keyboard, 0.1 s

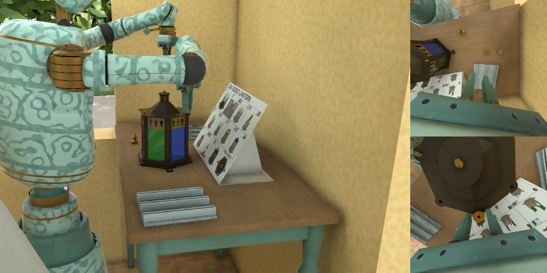R -55 350 1482, 0 100 0, 27 0 96, 33. L -154 235 1789, -1 100 0, 20 0 98, 17. Base. Camera 1336, 1 29 96, 100 -2 0

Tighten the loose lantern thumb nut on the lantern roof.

R> q13
